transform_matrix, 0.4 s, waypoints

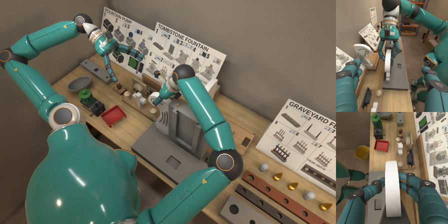R 398 159 322, -13 43 -89, 95 30 0, 20, tips 0 -18 145, 12 19 146, -12 19 146. L 336 289 431, 28 -84 -46, -95 -32 0, 126, tips 0 75 145, 12 -74 146, -12 -74 147. Base. Camera 107 -317 1063, 31 45 -83, 82 -57 0
right matrix: -0.271 0.953 -0.135 0.398 0.848 0.303 0.434 0.159 0.455 0.004 -0.891 0.322; gripper: 0.020; thumb: 0.000 -0.018 0.145; index: 0.012 0.019 0.146; middle: -0.012 0.019 0.146
left matrix: 0.146 -0.948 0.283 0.336 -0.435 -0.318 -0.842 0.289 0.888 0.000 -0.459 0.431; gripper: 0.126; thumb: 0.000 0.075 0.145; index: 0.012 -0.074 0.146; middle: -0.012 -0.074 0.147
base: 0.000 0.000 0.000

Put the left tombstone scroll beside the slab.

right matrix: -0.271 0.953 -0.135 0.398 0.848 0.303 0.434 0.159 0.455 0.003 -0.891 0.312; gripper: 0.006; thumb: 0.000 -0.011 0.142; index: 0.012 0.012 0.145; middle: -0.012 0.013 0.145
left thumb: 0.000 0.076 0.146; index: 0.012 -0.074 0.147
